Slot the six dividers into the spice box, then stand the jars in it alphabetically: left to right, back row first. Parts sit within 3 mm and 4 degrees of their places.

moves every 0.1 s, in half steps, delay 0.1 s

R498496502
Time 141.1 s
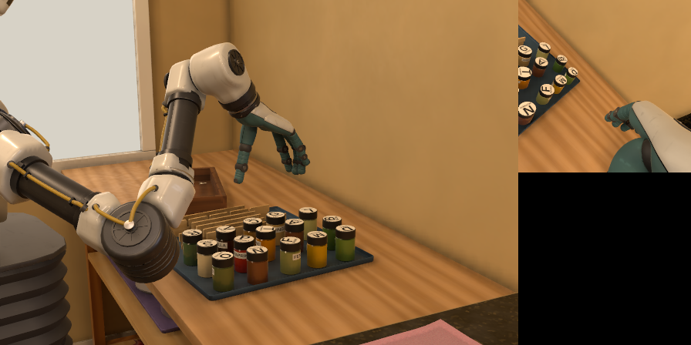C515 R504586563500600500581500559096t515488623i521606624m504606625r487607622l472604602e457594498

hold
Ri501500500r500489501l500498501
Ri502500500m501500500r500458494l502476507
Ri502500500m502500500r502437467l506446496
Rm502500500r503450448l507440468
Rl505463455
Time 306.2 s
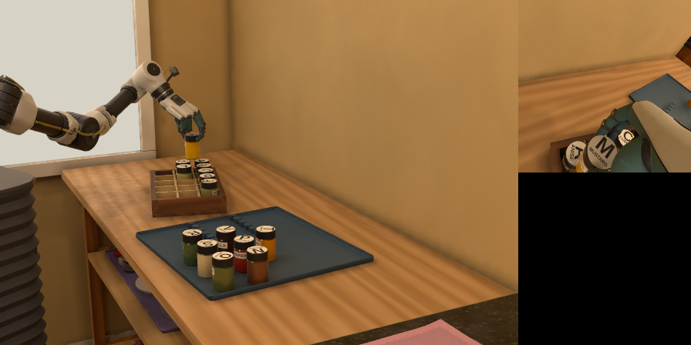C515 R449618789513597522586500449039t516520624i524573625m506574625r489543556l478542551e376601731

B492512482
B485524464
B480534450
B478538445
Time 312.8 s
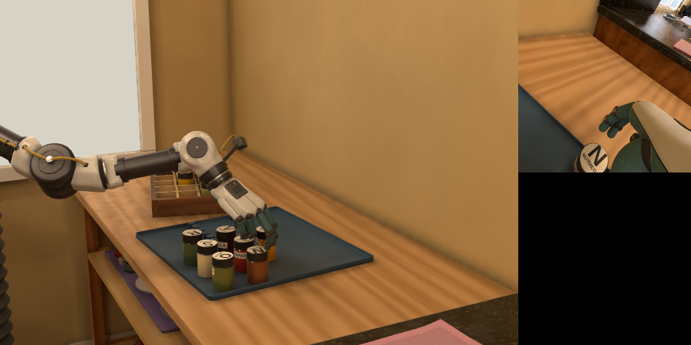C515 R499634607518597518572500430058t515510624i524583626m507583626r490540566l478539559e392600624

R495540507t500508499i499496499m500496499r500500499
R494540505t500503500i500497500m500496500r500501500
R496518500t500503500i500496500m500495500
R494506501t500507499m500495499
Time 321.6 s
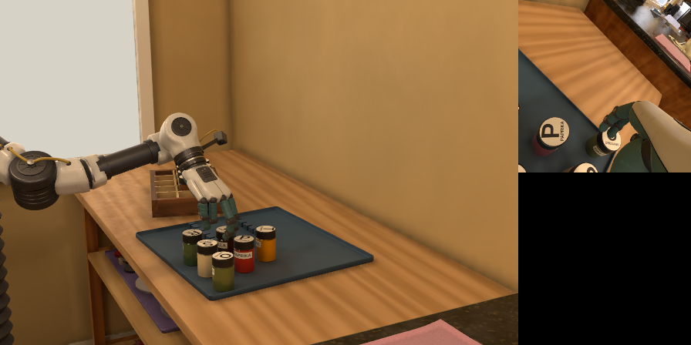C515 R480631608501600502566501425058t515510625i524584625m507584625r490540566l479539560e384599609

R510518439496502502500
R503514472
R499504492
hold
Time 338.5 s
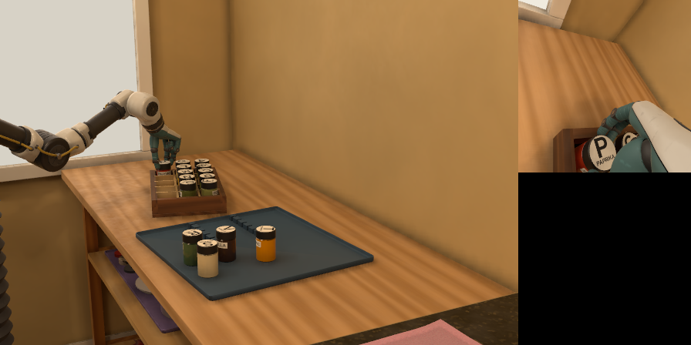C515 R427639787500600500545500589046t515516624i524577625m507577625r490543556l478542551e359611716

R512448457500514500500t500495500i500504500r500499504l500498505
R523464423500520500500t500499500m500501500
R534484392500526500500r500499505l500500502
R540492376500530500500r500499505l501500502
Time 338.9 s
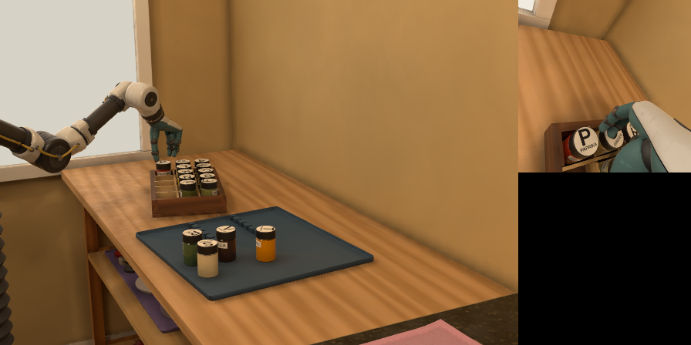C515 R430631777500600501554500584058t515510624i524583625m507583625r490541560l478539555e361616712

R542496369498534500500r500499505
R542496367498534500500r500500502l501500502
R542496367498534500500l500500502
R542498367500532500500
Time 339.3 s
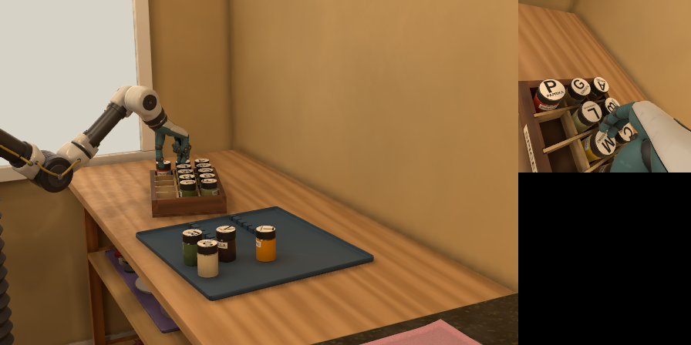C515 R439631750500600500572500569058t515510624i524583625m507583625r490540566l479539558e365625697

R542498369500532500500l500500502
R544498367498532500500
R542496369498532500500
R542496367500534500500
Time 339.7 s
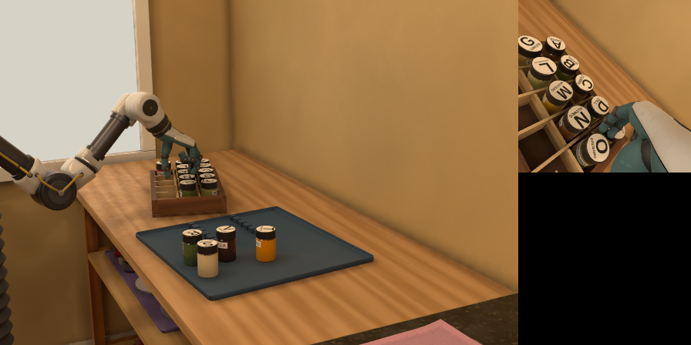C515 R448631724500600500586500551058t515510624i524583625m507583625r490540566l478539560e373630677

R542496367500534500500
R542496369500532500500
R542496371498532500500
R542496369498532500500
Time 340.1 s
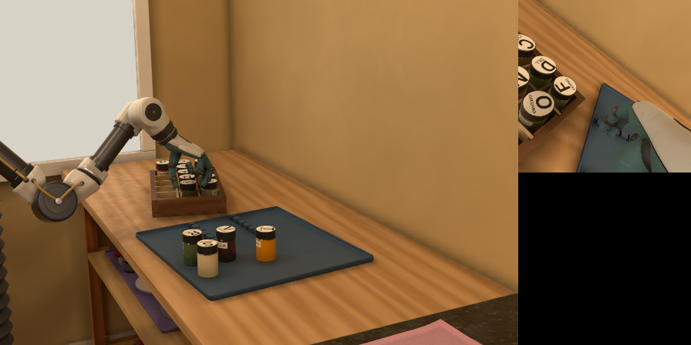C515 R457631697500600501595500530058t515510624i524583625m507583625r490540566l478539560e379628651

R542496367500534500500
R542496369500534500500
R542496369500532500500
R542494369500532498500
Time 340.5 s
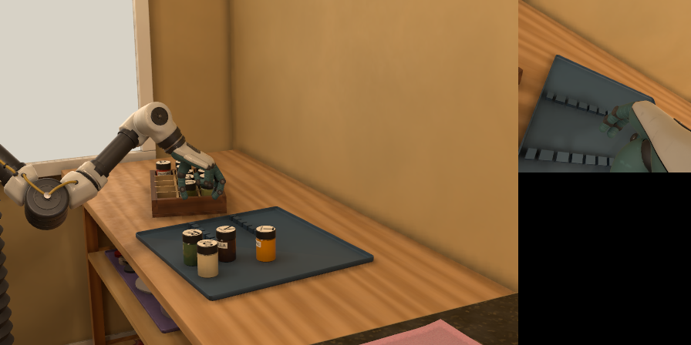C515 R466631670500600500600500507058t515510624i524583625m507583625r490540566l478539560e382617625

R542494369500532498500
R542496367500534500500
R542496369498534500500
R540496376498532500500
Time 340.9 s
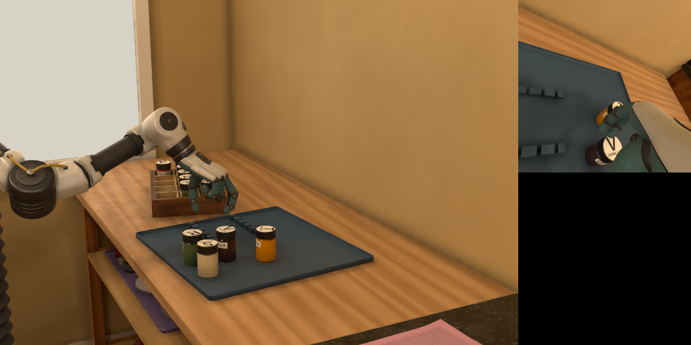C515 R475631644500600501599501484058t515510624i524583625m507583625r490540566l478539560e382602608

R532496394500526498500
R522496418500520498500
R510494455498512498500
R502494484
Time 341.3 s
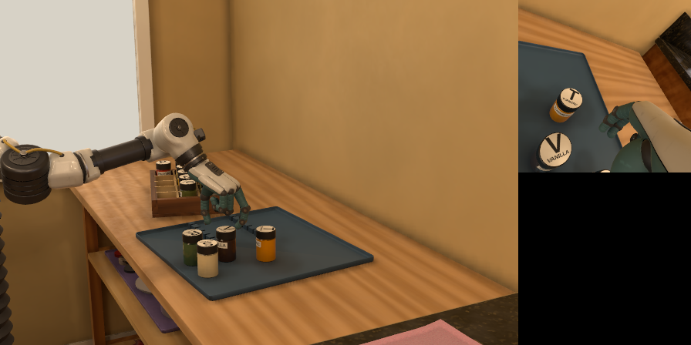C515 R482631624500600501595500468058t515510624i524583625m507583625r490540566l478539560e382596605

hold
R496496502500500500500
hold
hold
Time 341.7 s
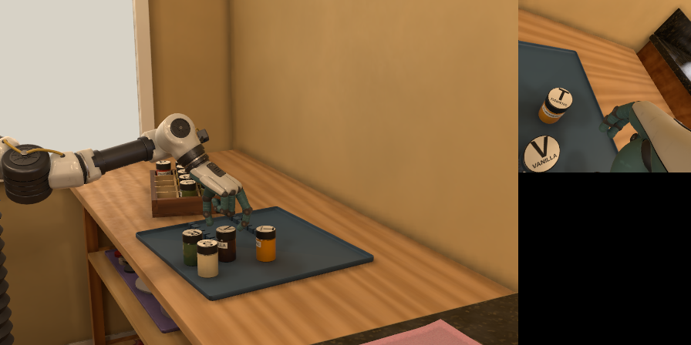C515 R482631623500600500594500467058t515510624i524583625m507583625r490540566l478539560e382597606

B501504498
B504515494
B507531488
B511544482
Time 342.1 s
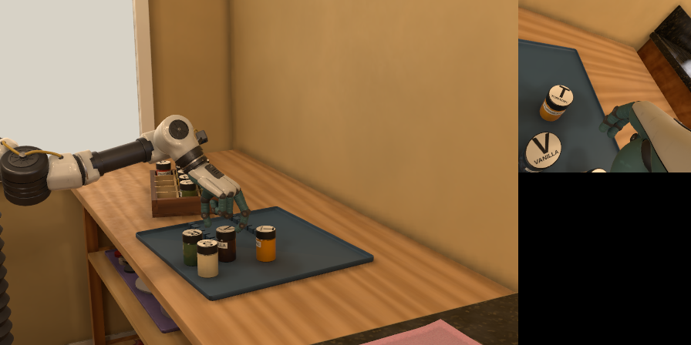C515 R477631625500600500593500464058t515510624i524583625m507583625r490540566l478539560e378597609

B513552479
R494494503 B513553479
B511545482
B508533487
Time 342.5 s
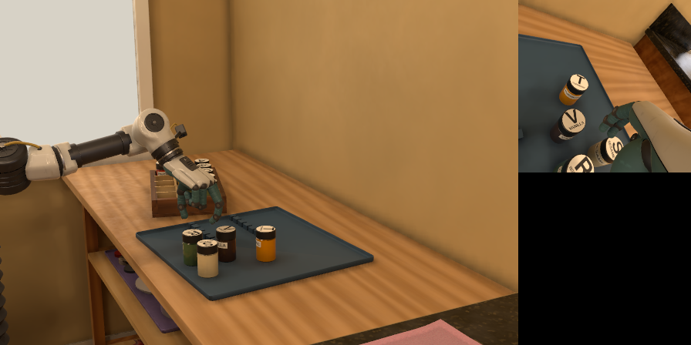C515 R463630635500600499591499459058t515510624i524583625m507583625r490540566l478539560e364597623

B504517493
hold
hold
hold
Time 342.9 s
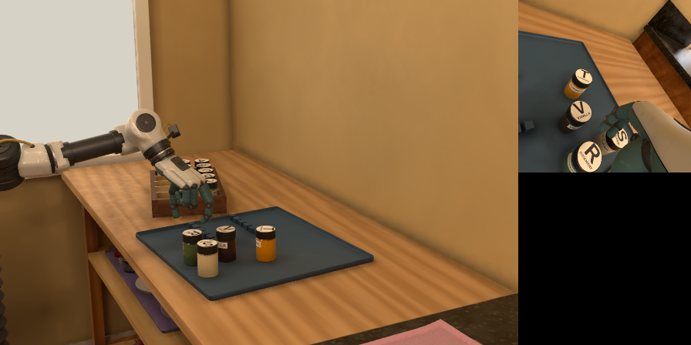C515 R463631634500600500591500458058t515510624i524583625m507583625r490540566l478539560e361597626

hold
hold
hold
hold
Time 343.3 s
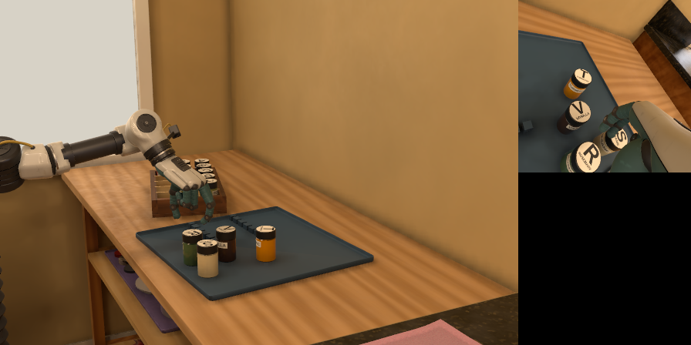C515 R462630635500600500591500459058t515510624i524583625m507583625r490540566l478539560e361597626

hold
R498530498t500509500i500491500m500492500
R498558498t500504500i500498500m500498500l500500499
R498560500t501515498i499493499m500493498r500500498l501500498
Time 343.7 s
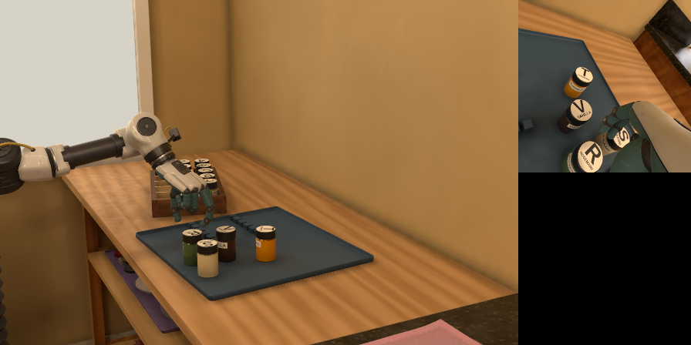C515 R462637635500600500591500459048t515515624i524578625m507579625r490540566l478539560e360600628

R498532500t500504500i500495500m500495500r500501500l501500500
Rt500499500r500500501
R496500500t500505500i500497500m500498500r500500501
Rt502521496i499493499m499493498r500500498l500500498
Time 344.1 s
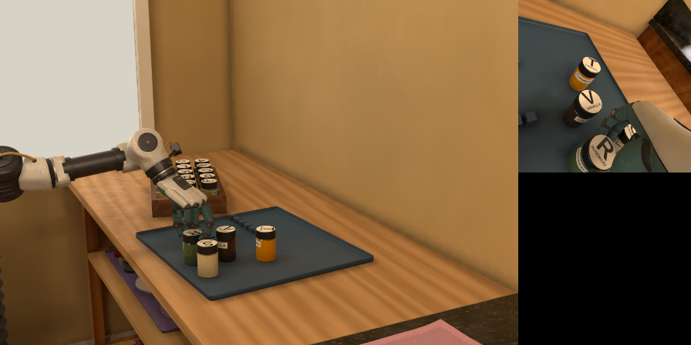C515 R463641635500600500591500459042t515518624i524575625m507575625r490540566l479539560e360603629

Rt503534490i498487497m499488496r500500497
Rt504534489i498485497m499486496r500500497l501500497
R496494500t503534489i498482496m500484495r500500497l501500497
R496474500t503532490r500500497
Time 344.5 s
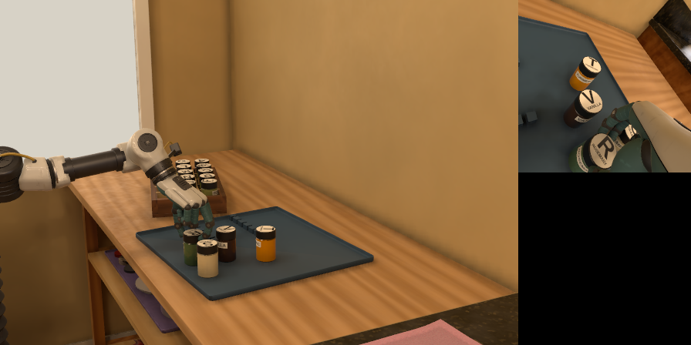C515 R463641635500600500591500459038t515522624i523575625m506575625r490540562l479539556e360603629

R494450505t503529491i499484497m500486496r500500497l500500498
R491422527500504500500t502525493i499486498m500488497r500500497l500500498
R483410554500506500500t502521495i499488498m500490498l500500498
R476418585500506500500t501518496i499490498m500491498r500501497l500501498
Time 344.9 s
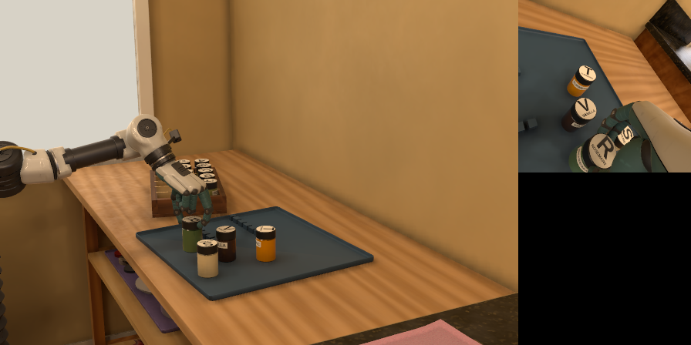C515 R461629640500600500590500457038t515521624i524575626m506575625r490540559l479539554e362600629

R472436605500506500500t501515497i499491498m500493498l500501498
R469456619500508500500t501513497i499493498m500494498
R468466626500508500500i499493499r499501499l500501499
R466478628500508500500t501517496i499492499m500493498
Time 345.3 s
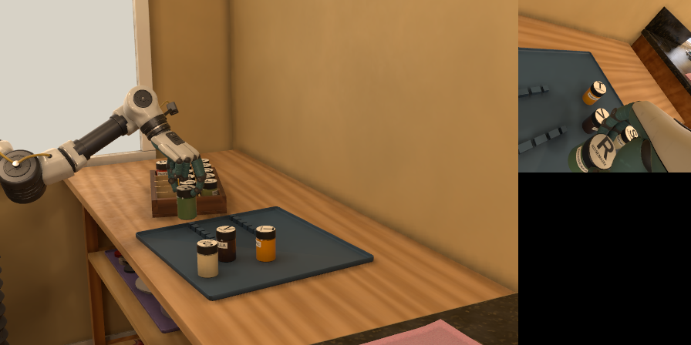C515 R456619662500600500588500452039t515521624i524575625m506575625r490541557l479541552e368612648

R466484628500508500500t502523494i498488498m500490497r500502499l500501499
R466490626500508502500t502526493i498487497m500488496
R466494628500506502500
R466496626500506500500t502525493m500489497
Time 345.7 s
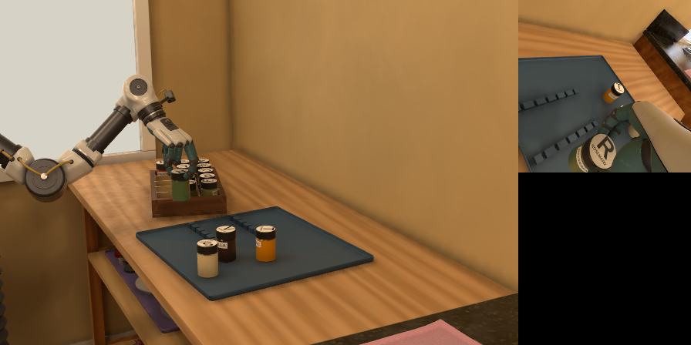C515 R450618688500600500585500447038t515521624i523575625m506575625r490543556l478541551e370620678

R466496626500508500500i499487498
R466496628500508500500
R466496628500508500500
R468496626500508500500t502523494
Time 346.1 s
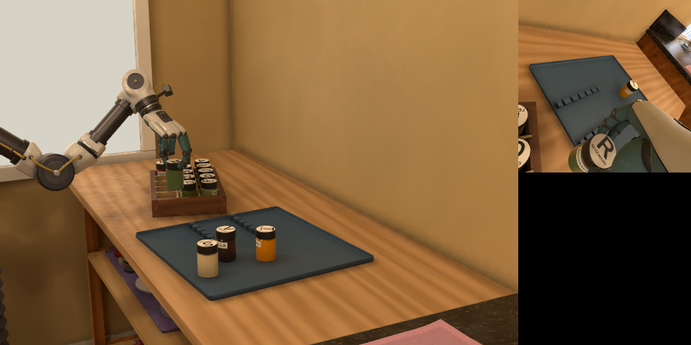C515 R443618714500600500582500443038t515521624i524575625m507575625r490543556l478541551e365620706

R468494624500508500500
R468496626500506500500t502521495i498488498m500490498
R466496624500506500500t502520495i498489498
R466496626500508500500m500491498
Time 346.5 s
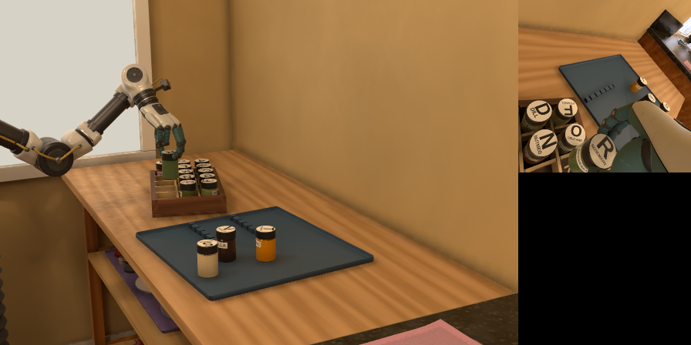C515 R437618739500600500579500439039t515521624i523575626m507575625r490543556l478541551e358615726

R466496626500508500500t502519496i499490498
R468496624502508500500t502518496
R469496617502506500500
R475500595502506500500m500492498
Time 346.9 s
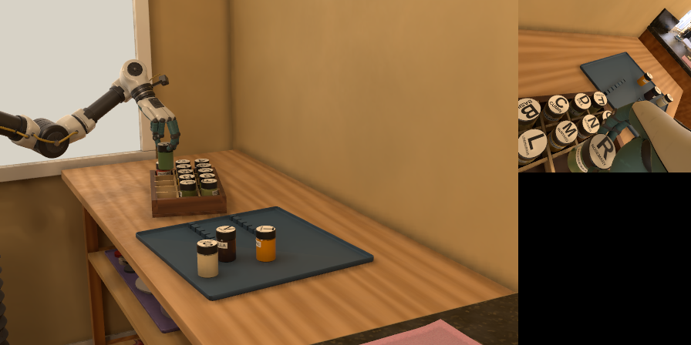C515 R431618764500600500575500434039t516521624i524575625m507575625r490543556l478541551e352604740

R480504568
R487502535
R493498515
hold
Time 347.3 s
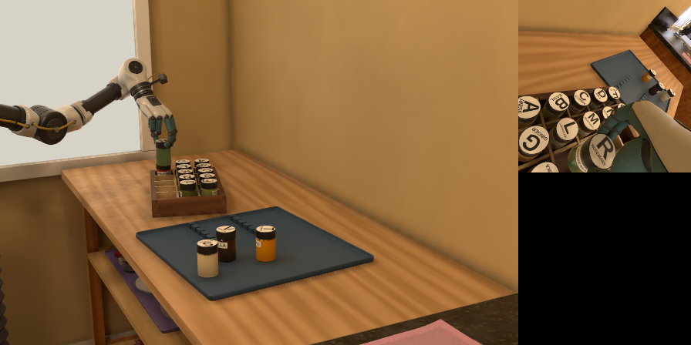C515 R428619774500600500574500433039t516521624i524575625m507575625r490543556l478541551e351599744

hold
hold
R498526498
R498558496
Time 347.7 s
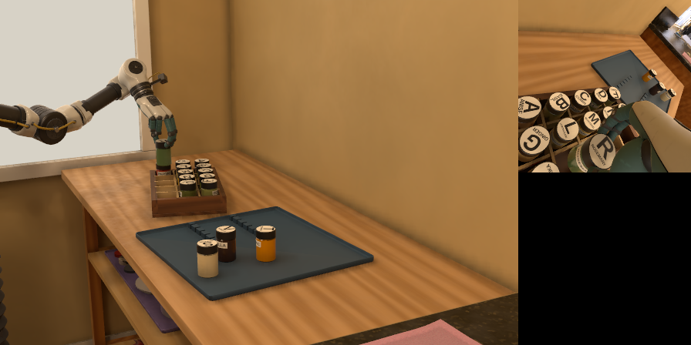C515 R429620774500600501575501433039t516521624i524575625m507575625r490543556l478541551e351600743

R496582496
R498580498
R496564498
R496542498t500519495m500492497
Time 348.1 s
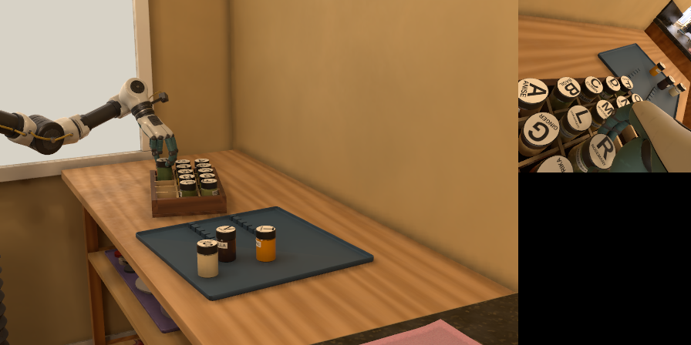C515 R429638773500600501574501433039t516521624i524575625m507575625r490543556l478541551e348607741

R496516500
R498502500
Rt501521495i499489498m500491498
R498498500t502524494i499488498m499489497
Rt502525494
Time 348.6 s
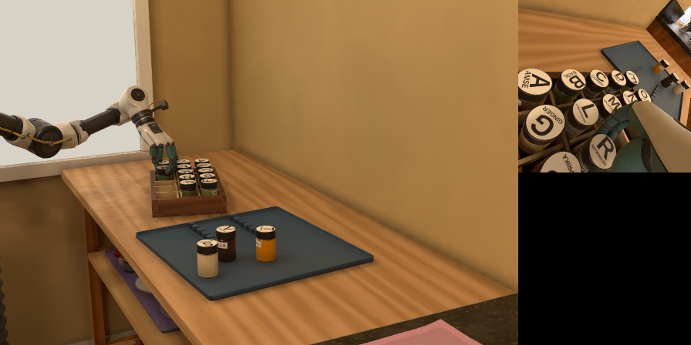C515 R429639773500600501575501433039t515521624i524575625m507575625r490543556l478541551e348608741

Rt501513498i499494499m500494499
Rt500499500i499500500m501500500
R498498500498498500500t500498500i500502500m501502500
Rt500496500i500504500m500505500
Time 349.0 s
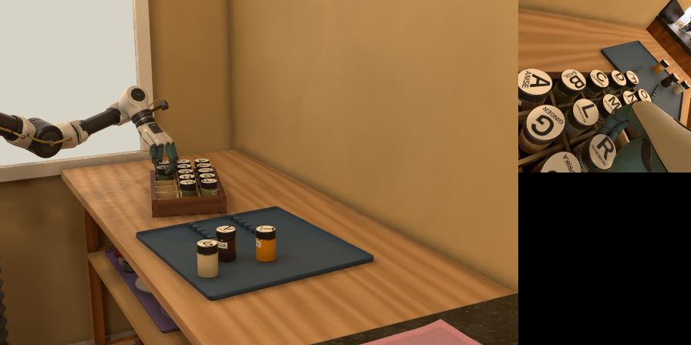C515 R429639773500600501575501433041t515519624i524575625m507575625r490543556l478541551e348608741

R498484498t500491500i500509500m500509500r500499502l500499501
R497460494t500490500i500507500m500507500r500497503l501498505
R502446478t500494500i500504500m500503500r500498506l500499504
R511454447t500499500r500499504l500499503
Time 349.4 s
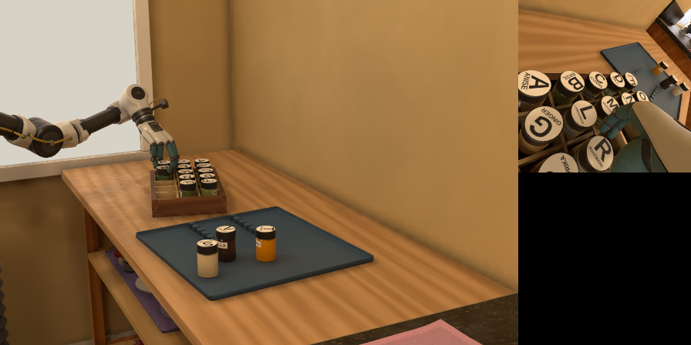C515 R429635772500600500575500434058t515510624i524584625m507583625r491541559l479540554e349607741

R522472414l500499504
R530488389r500500502l501499504
R534494376
R534496370500498498500r500500502
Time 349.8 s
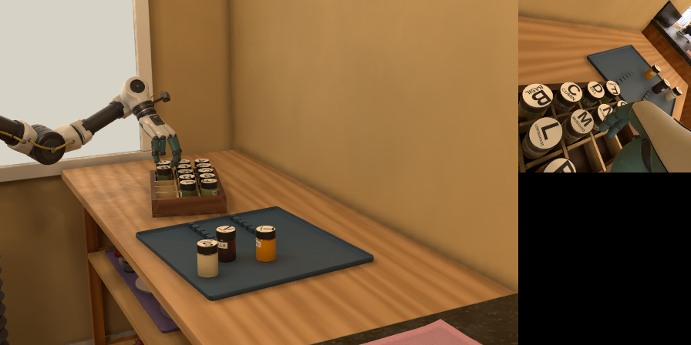C515 R434631754500600500575500434058t515510624i524584625m507583625r491540563l479539558e353615731

R532496372r500500502l500500501
R532496374
R534494372r500500502
R532496372
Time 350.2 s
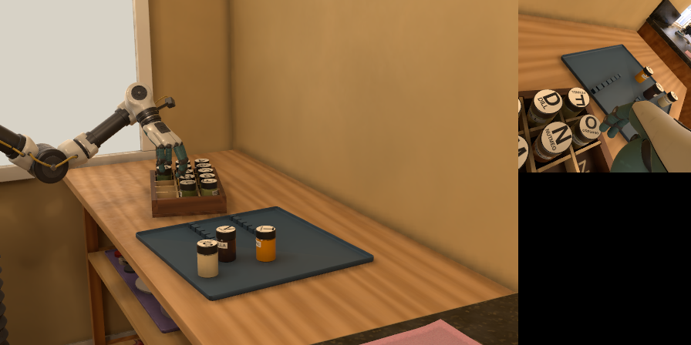C515 R441631728500600500576500435058t515510624i524584625m507583625r491540565l479539559e359623713

R532496374
R532496374
R534496372500498500500
R534496372
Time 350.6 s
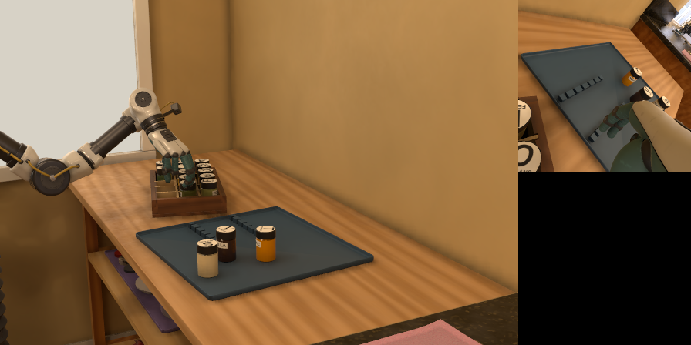C515 R449631699500600501576500435058t515510624i524584625m507583625r491540566l479539559e366624691

R532494372
R532496372
R532496372
R534494372
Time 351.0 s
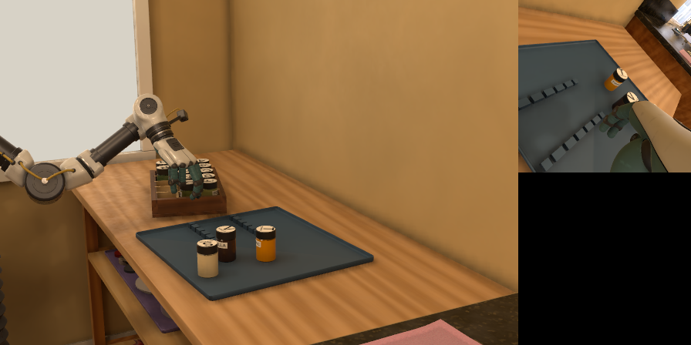C515 R456631677500600501577500436058t515510624i524584625m507583625r491540566l479539559e369620668

R532494374
R534494372498498498500
R532496374
R532496374
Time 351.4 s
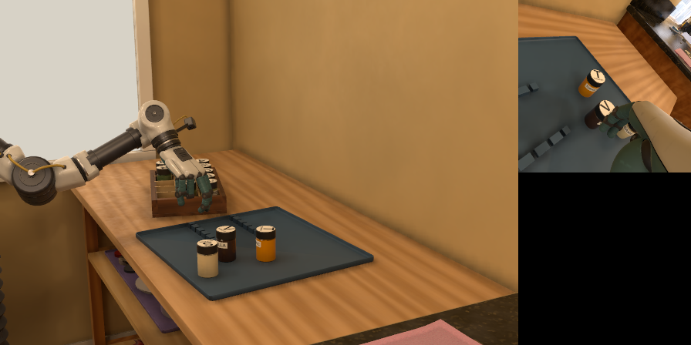C515 R463631651500600500577500436058t515510624i524584625m507583625r491540566l479539559e369611650

R532496374
R532496376
R526502395
R517514426
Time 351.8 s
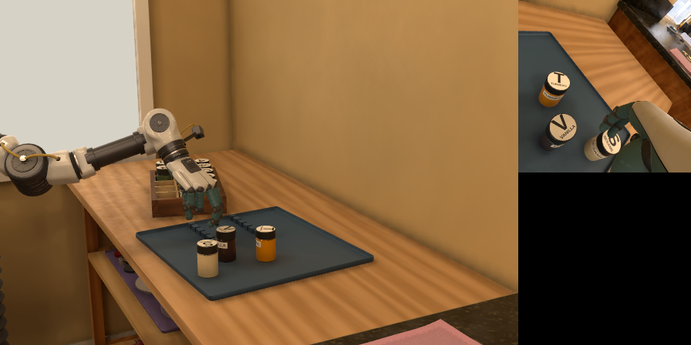C515 R470631625500600500577500436058t515510624i524584625m507583625r491540566l479539559e372602645

R508518461
R501510486
hold
R496496502
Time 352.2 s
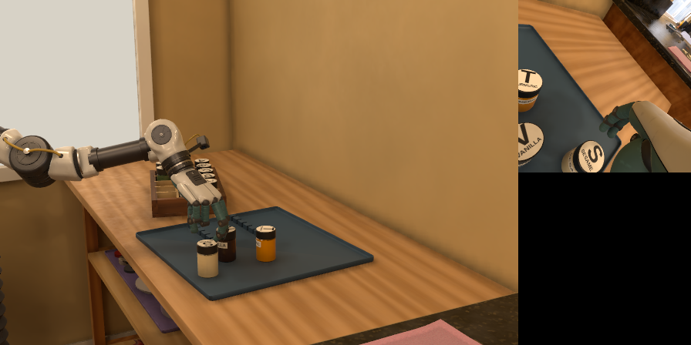C515 R472634618500600500577500436058t515510624i524584625m507583625r491540566l479539559e374601646

hold
hold
hold
hold
R494494501
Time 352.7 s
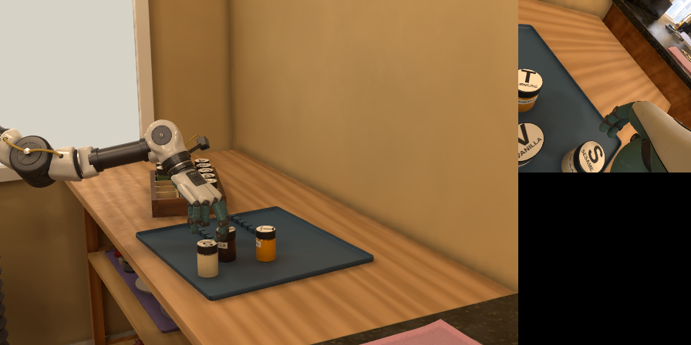C515 R472634618500600500577500436058t515510624i524584625m507583625r491540566l479539559e374601647

R494494503
hold
hold
R494496501
hold
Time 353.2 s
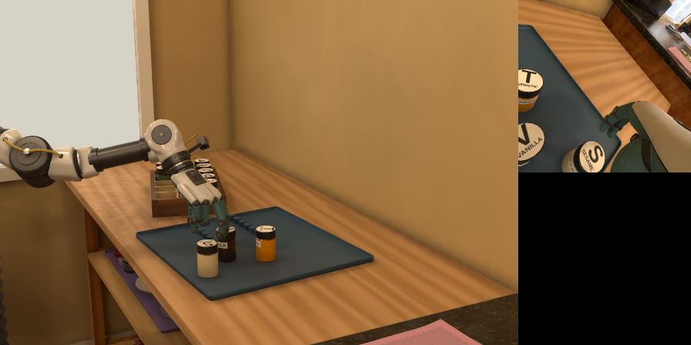C515 R472634618500600500577500436058t515510624i524584625m507583625r491540566l479539559e374601646

R494498501t500506500i500494500m500494500
R494518501t500503500i500499500m500499500
R494538503t501514498i500493499m499494499r499500498l500501499
R494538503t500504500i500495500m500495500r499500500l500501500
